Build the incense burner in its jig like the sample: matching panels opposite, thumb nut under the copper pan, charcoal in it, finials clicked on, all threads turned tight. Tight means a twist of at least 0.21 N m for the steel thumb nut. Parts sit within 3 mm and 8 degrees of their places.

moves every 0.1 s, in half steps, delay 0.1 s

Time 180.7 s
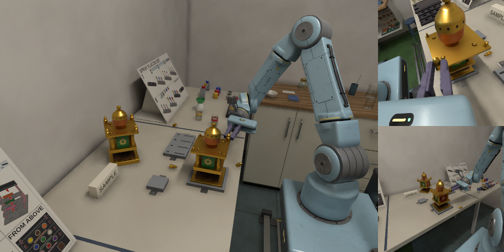C527 R537611443452532418414500551013e599525464

R500502500502500500508
Re505502505
hold
hold
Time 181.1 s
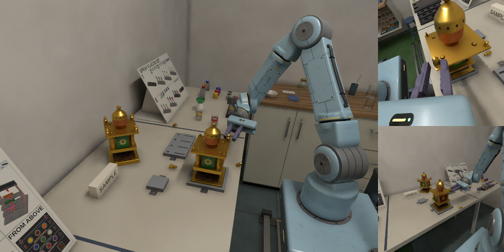C527 R537611443452532418414500551021e600525464

hold
R502496502
R503490506
R508478519
R508470531502500498500
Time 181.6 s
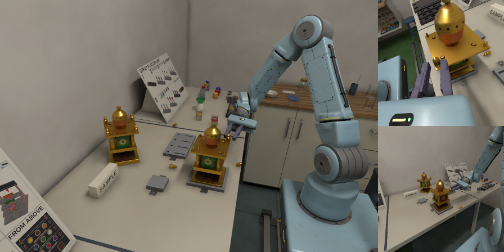C527 R538610444452532418414500551021e600525463

R498476548508500497500
R482492562515500496500
R462512578521500493500
R449530584528500490500
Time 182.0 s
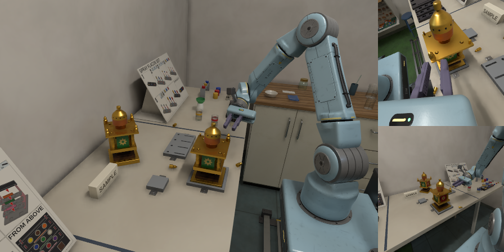C527 R537605454453539421414498550021e602523462

R442540589532500488500
R440540589532500488500
R437542593532500488500
R440542591532500490500
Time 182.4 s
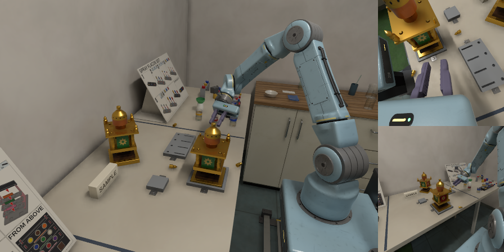C527 R525613473458559431413495549021e592530467

R439542593534500488500
R437542593534500488503
R438542591532500488503
R439542595532500488500
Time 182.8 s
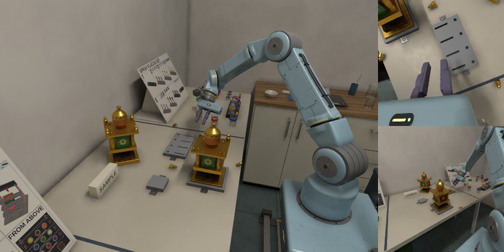C527 R511621493464576447412491547021e580539472

R439540593532500488500
R440540591532500486500
R442538587530500488500
R447536582528498490500
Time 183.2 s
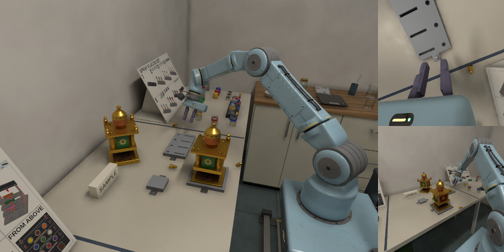C527 R498630513472590466411489543024e565554476

R454534573526498489500
R460532559521500491500
R470528544517500494500
R484522526510500497500
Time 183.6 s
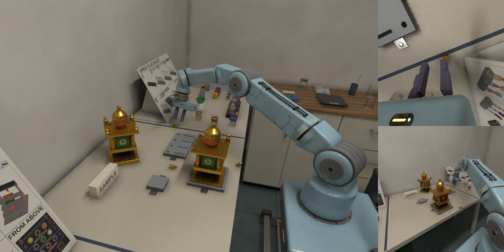C527 R488636529480596483409488540024e553574479

R492514511
hold
hold
hold
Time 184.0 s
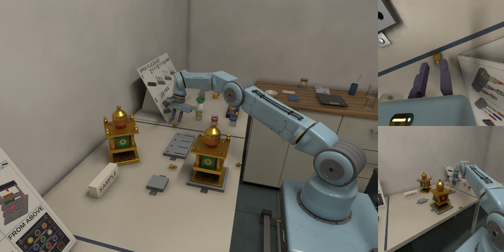C527 R486640532481597487409488540024e551582479

R498510500
R496522499500500500496
R496528499
R498524500502500500494
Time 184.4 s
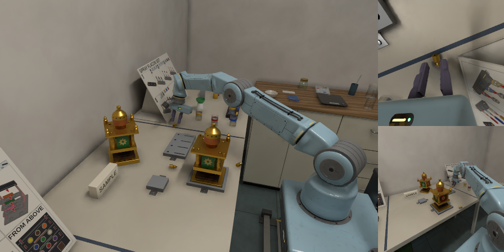C527 R485642532481597487409487540024e551583480

R502516498
R502506498500500500500
R502502500
hold
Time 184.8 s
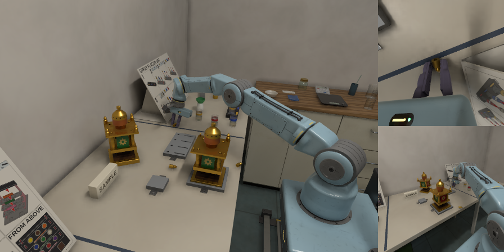C527 R485646532481597488409487540018e550583480

R500500500500500500482
hold
hold
hold
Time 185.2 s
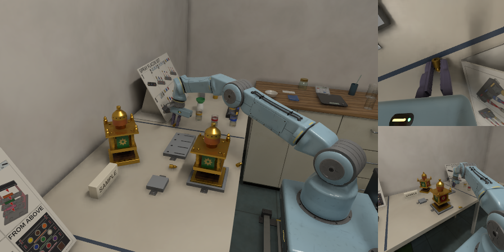C527 R485646532481597488409487540014e550583480

hold
hold
R502492498
R503482494502500498500
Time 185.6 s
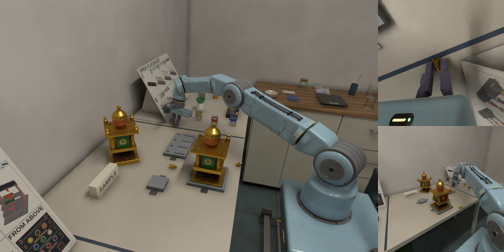C527 R485646532481597488409487540013e550583480

R505466480507502493500
R507458463512504487500
R512450439519508478500
R518450424524510473500e483398413
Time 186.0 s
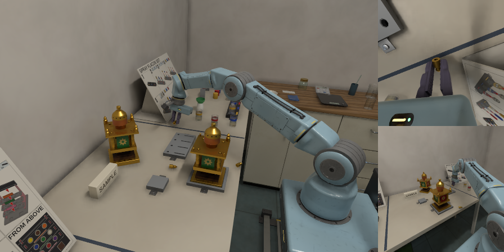C527 R486639528485599493409489540013e550572474

R517450414526510469500e483408399
R520450410528512467500
R520454408530512468500
R520458408532512470500
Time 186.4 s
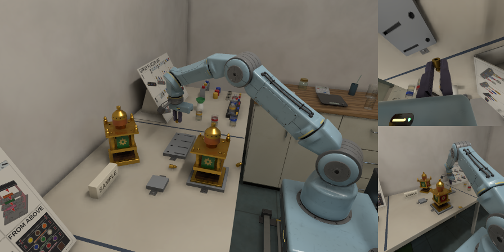C527 R491629510507599513412500547013e546552453

R521464404532510470500
R519470402532510470500
R520472398532512470500
R520474398534512472500
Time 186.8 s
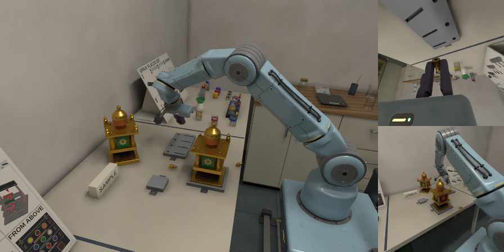C527 R495621489528589534416506554013e542543428

R517476399534510472500
R518474397534510470500
R518474397534510472500
R518474397536508472500e492520406
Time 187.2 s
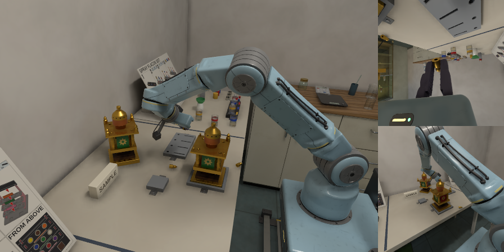C527 R500615467548571552422508562013e539543405

R518474395536508472500
R516474397536508474500
R515474399536506474500
R515476401536506474500
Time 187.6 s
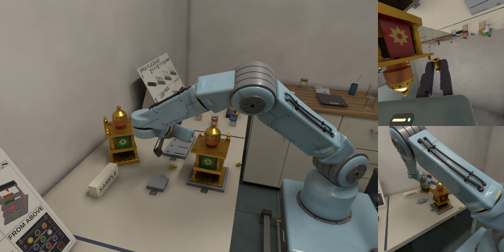C527 R504609445562545564427505568013e538547385

R512486421529506480500
R507496444520504486500
R504502468511502491500
R500506486
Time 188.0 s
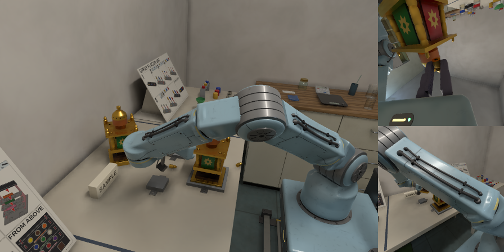C527 R507606428569522569430500571013e539555369

hold
R500502500
hold
hold
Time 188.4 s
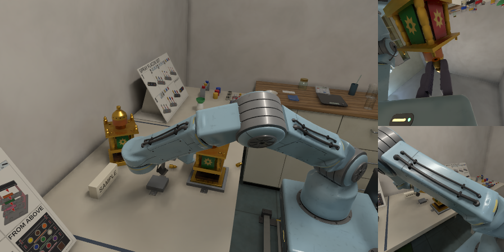C527 R507606426570519569430500571013e538557368

hold
R500502498
R500504498502500500500
R502508500
R502510500
R500512500
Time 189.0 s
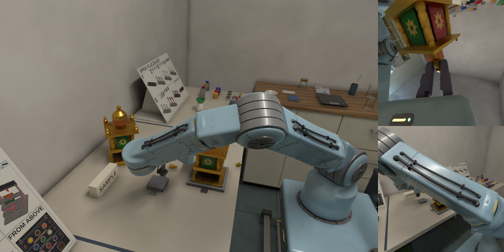C527 R508608426570519569430500571013e538557368

R500512500
R502512500
R502508500
hold
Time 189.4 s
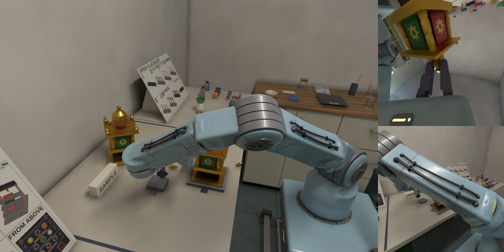C527 R507610426570519569430500571013e538558368

hold
hold
R502504500
R502506500
R502508502
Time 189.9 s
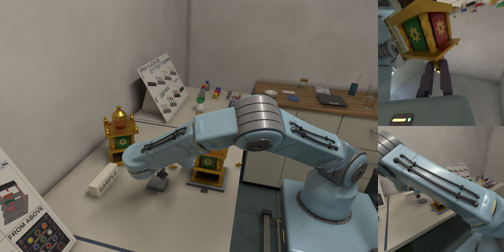C527 R507610426570519569430500571013e537559368

R500512502
hold
R502510500
hold
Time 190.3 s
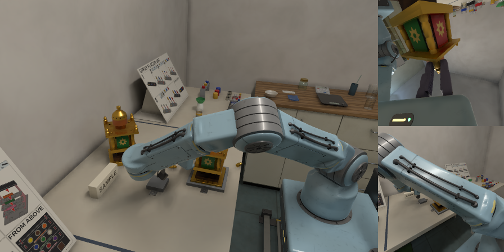C527 R507611426570518569430500571013e537560367

hold
R502506500
R502502500498502502510
R502502500498502502507
R502500500
hold
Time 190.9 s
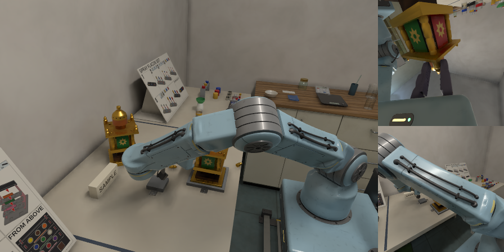C527 R507611426570519569430500572021e537559368

hold
hold
R498496498
R493490495
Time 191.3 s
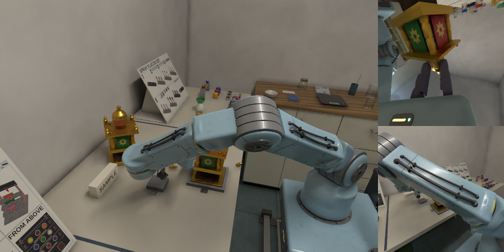C527 R507611426570519568430500572021e537559368

R483478488500500502500
R474470486499500506500
R469472502495504522500
R470480526493506539500
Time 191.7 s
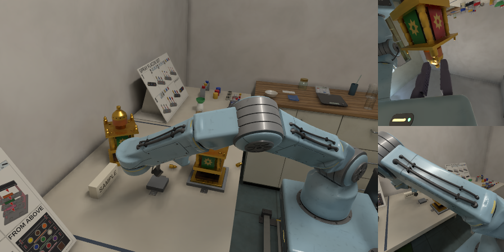C527 R503606424570522568430498572021e537559367

R473494555488512559500
R477512570484516573500
R479532570480522576500
R481552556476526576503
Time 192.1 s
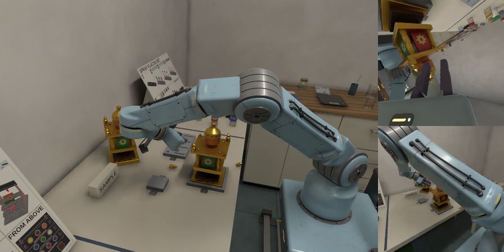C527 R497606436557559557445476580021e539548380

R480572542474532575503
R484584528471534571500
R483590520467536566500
R484586518464538562500
